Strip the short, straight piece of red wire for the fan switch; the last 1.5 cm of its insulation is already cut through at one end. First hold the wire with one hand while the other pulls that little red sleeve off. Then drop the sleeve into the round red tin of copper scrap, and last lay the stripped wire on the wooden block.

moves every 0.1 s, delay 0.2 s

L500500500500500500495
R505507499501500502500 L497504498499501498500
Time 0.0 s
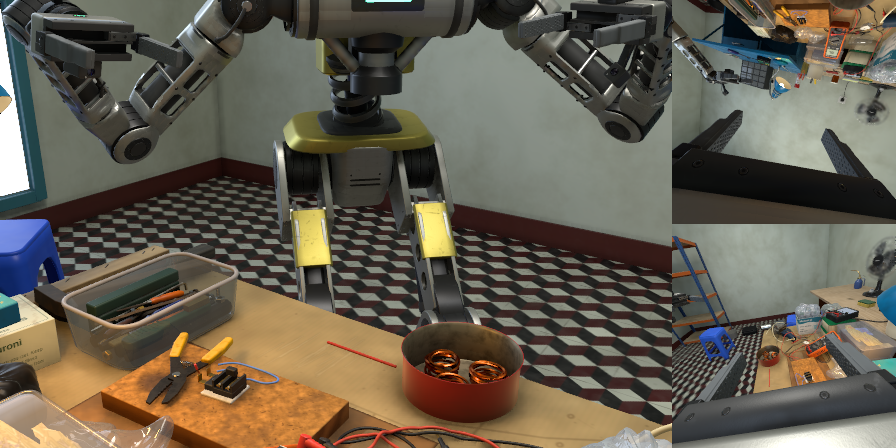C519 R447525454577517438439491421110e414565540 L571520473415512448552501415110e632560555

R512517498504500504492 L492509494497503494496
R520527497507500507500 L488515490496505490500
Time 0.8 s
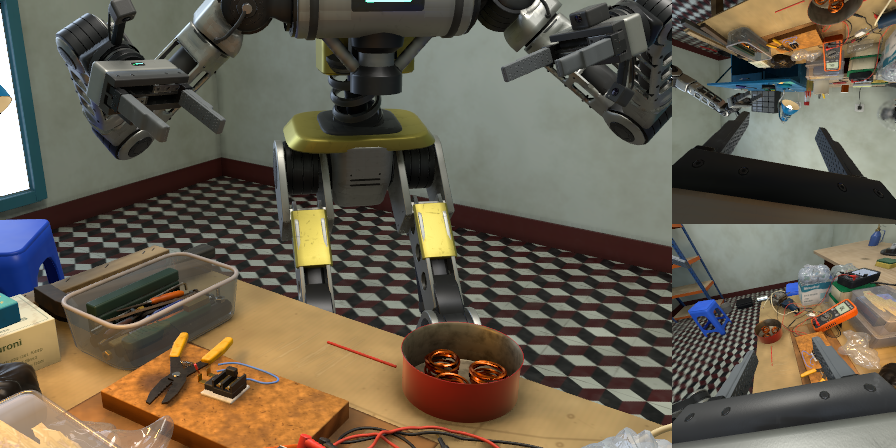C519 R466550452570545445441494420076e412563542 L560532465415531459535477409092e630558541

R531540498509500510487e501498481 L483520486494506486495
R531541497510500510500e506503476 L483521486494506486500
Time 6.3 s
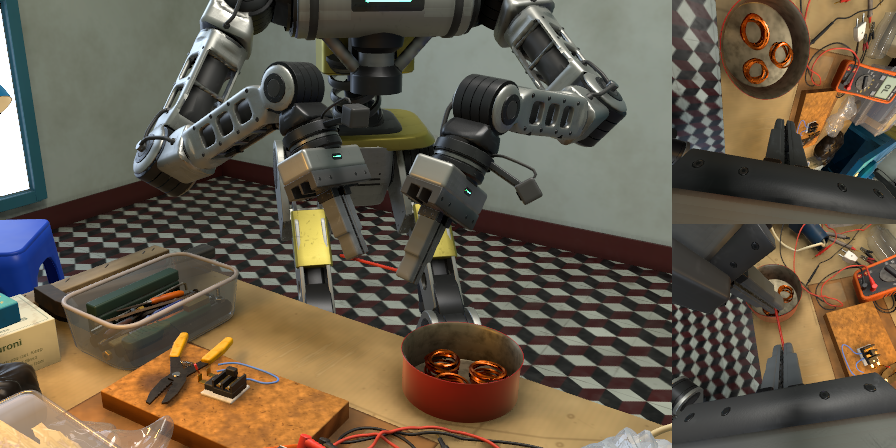C519 R509581442536584459441486420002e440568505 L523583431458584466449447432002e594549502

L506499495
L510500493
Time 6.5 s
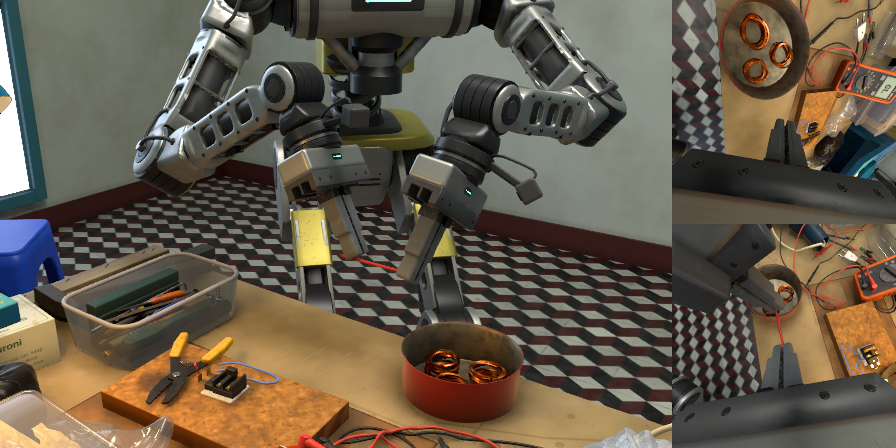C519 R510581442536584459441486420002e440568505 L523583431458584466449447432002e594549502

L514500490
L512500491
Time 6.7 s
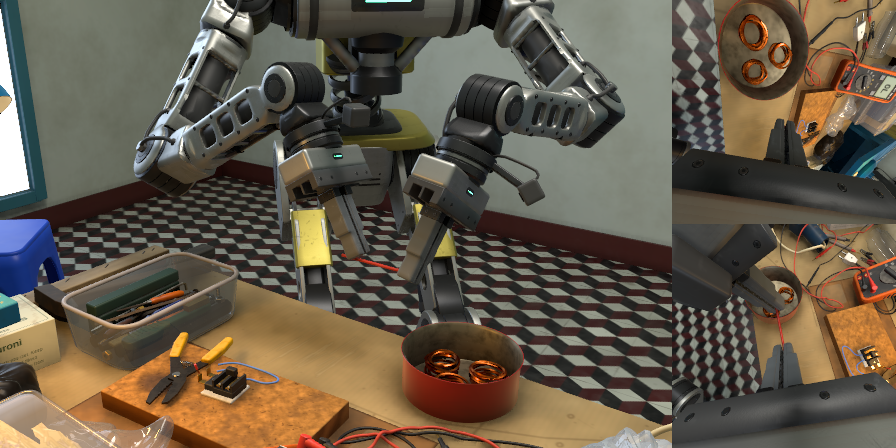C519 R509581442536584459441486420002e440568505 L525583429458584466449447432002e594549502

L509500493
hold
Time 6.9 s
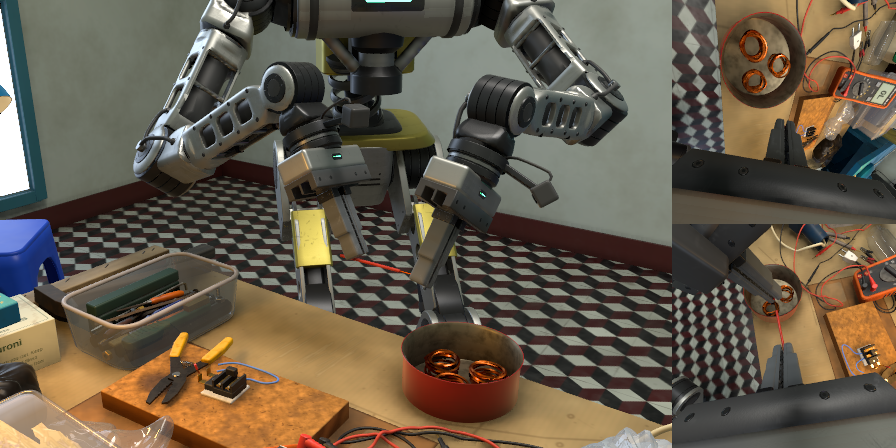C519 R509581442536584459441486420002e440568505 L528583427458584466449447432002e595548502

hold
hold
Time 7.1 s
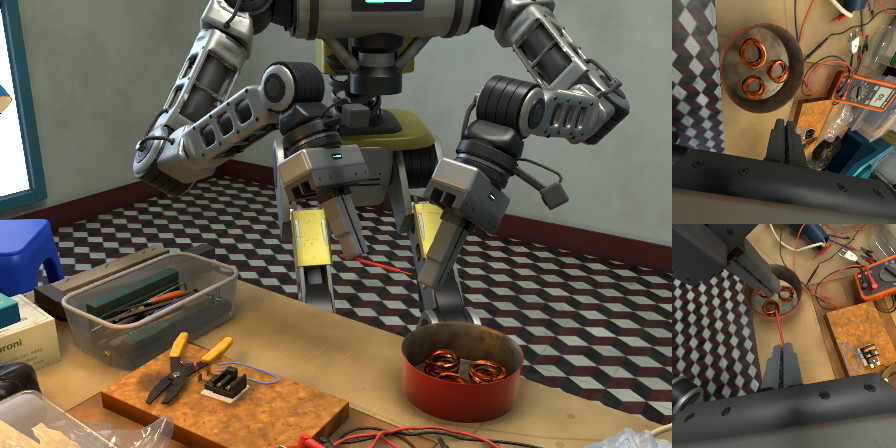C519 R509581442536584459441486420002e440568505 L529583427458584466449447432002e595548502

R497500495500505500500 L510505492498497497500
R493500489500510499500 L518512485497494495500
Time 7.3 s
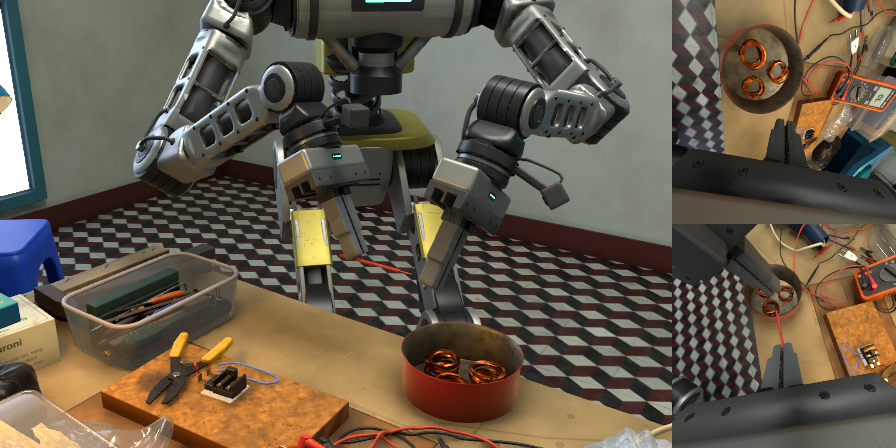C519 R509581442536584459441486420002e440568505 L529583427458584466449447432002e595548502

R491501485501514498500 L519524484497492493500
R489501482501516498500 L514534487496491492500
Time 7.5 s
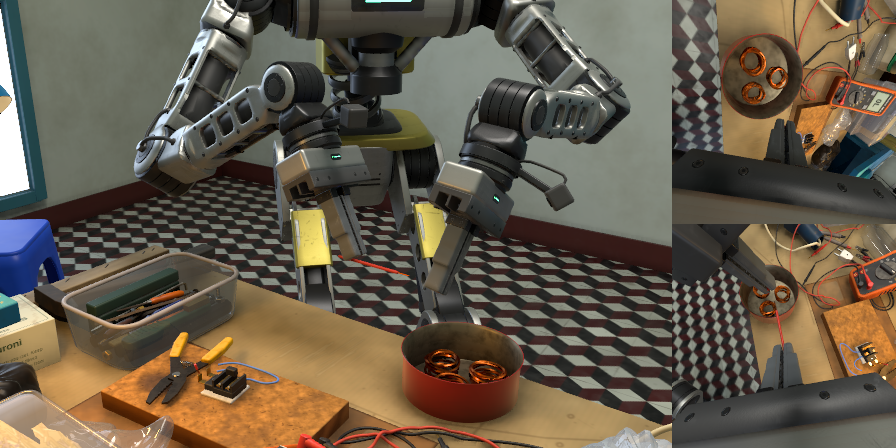C519 R508581440533584457435486425002e441569504 L533586423463585463450448431002e595547502

R490501483501515498500 L509535492496492493500
R493501487500512499500 L504528497497494495518
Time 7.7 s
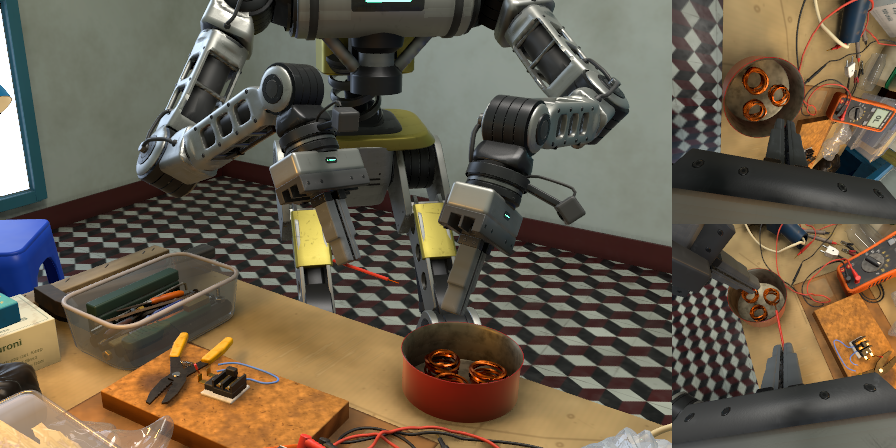C519 R506581436529584454427488433002e442569504 L536593420471586458451449429002e594549502

R496501493500507499500 L501515499498496497500
R499500498 L501505500
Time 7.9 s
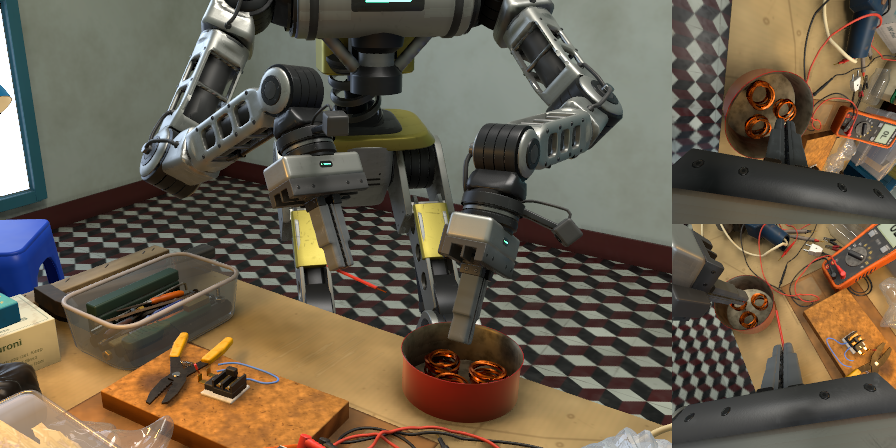C519 R504582433525584452420489440002e443569503 L537599420476586455453449428021e592551503

hold
L500500500
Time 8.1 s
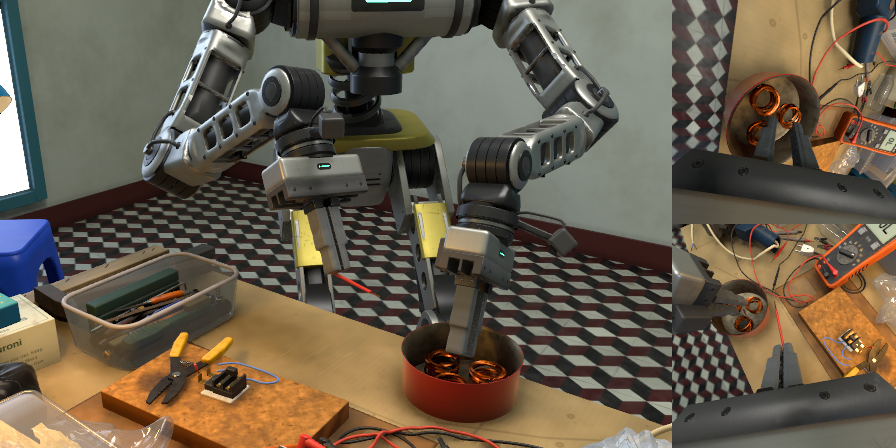C519 R503582433525584451419490442002e444569503 L537601419478586454453449428020e592551503

hold
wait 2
L501487501500500500513
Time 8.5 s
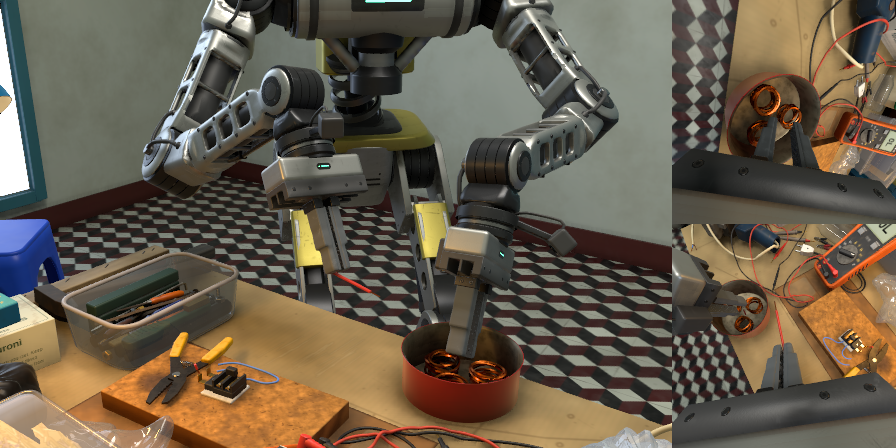C519 R504582433525584451419490442002e444569503 L537601419478586454453449428020e592551503

R500501499500501500500 L502474503500500500519
R499503495500504500500e500498497 L506465509e514493500
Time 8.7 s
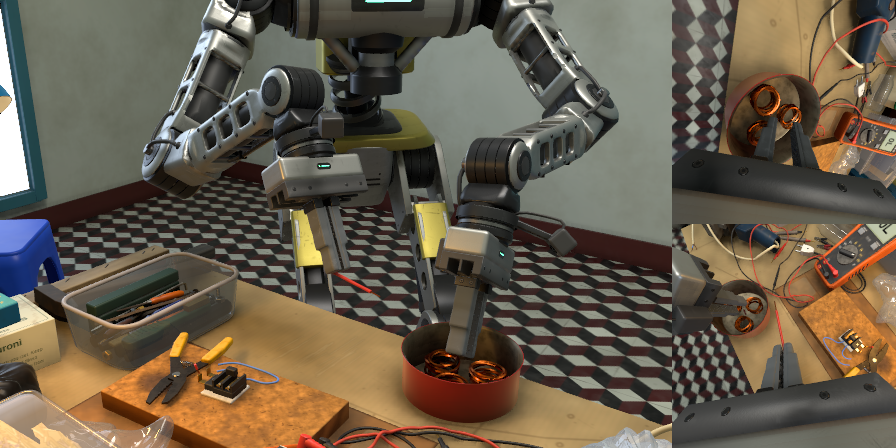C519 R504582433525584451419490442002e444569503 L537599420478586454453449428032e592551503

R497505490500508499500e498494494 L510462517501500500505e520494503
R494505485501513499500e498491491 L514462524e527495507
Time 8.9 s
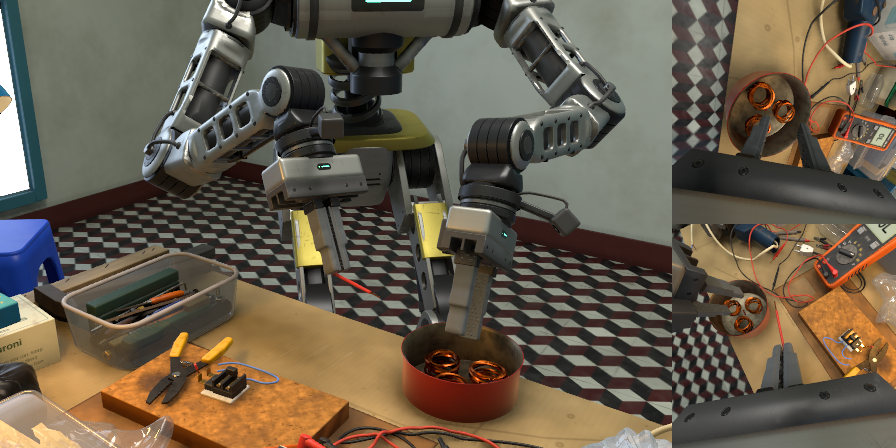C519 R504582432524584451418490444002e444569503 L538591421478586454453449428039e596549503

R493503481501515499500e500490488 L516466529500500500506
R492501479501516498500e502489486 L515473525
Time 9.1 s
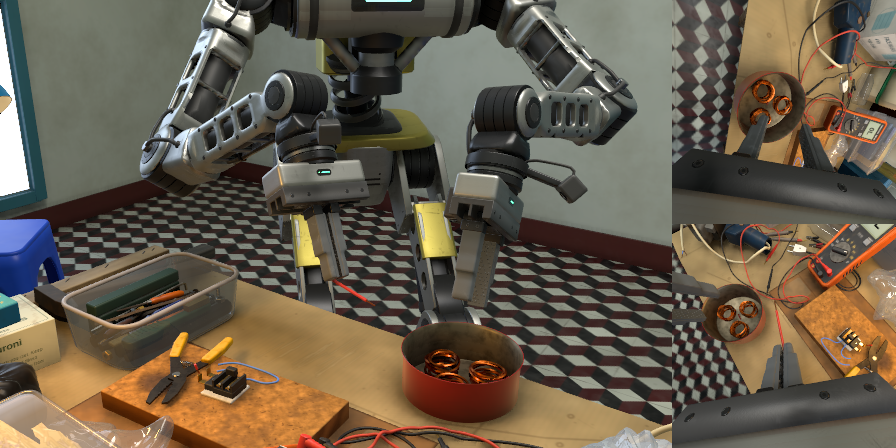C519 R502584428518584449411491454002e443567501 L542581428478586454453449428051e601548505

R492499478500517498500e503488486 L511479519
R492499478500518498500e505487485 L505487510
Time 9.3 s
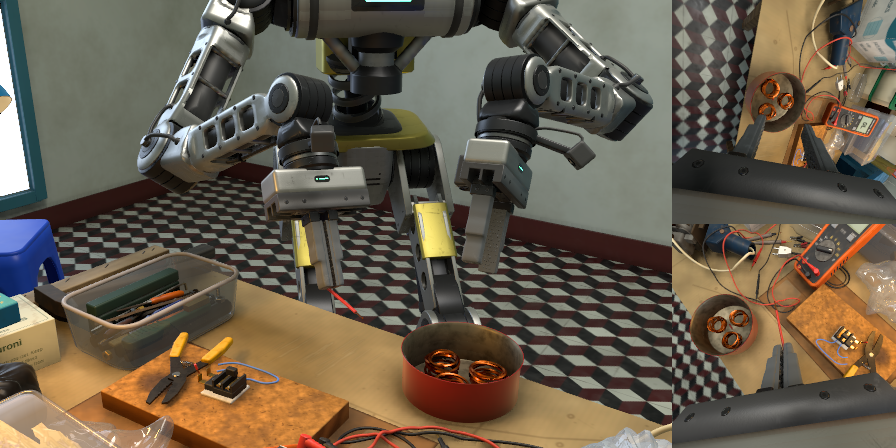C519 R501584424514584448408493463002e444564498 L545576432478586454453449428050e607547507

R493499478501517498500e506487485
R492501478501517498500e506487485
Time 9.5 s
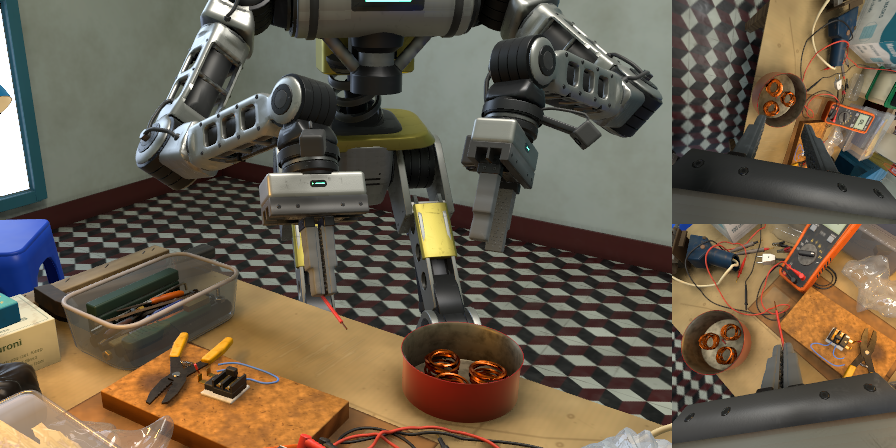C519 R499583419508584446403494476002e445562495 L546573435478586454453449428050e609546507

R492503479500517498500e507488486
R493508482500517498500e508489488 L500500500
